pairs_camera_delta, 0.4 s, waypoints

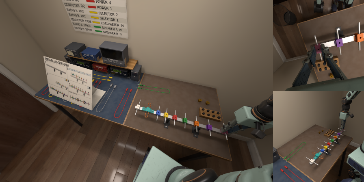R 486 207 539, 0 62 78, -95 -24 19, 19. Head 33 52. Camera 676, 0 -62 -78

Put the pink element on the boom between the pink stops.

position x=+0 y=+6 z=+7 rotation rx=+0.0 ry=+0.1 rz=-0.1 grip=-8 | head pan=-0.2 tilt=+0.0
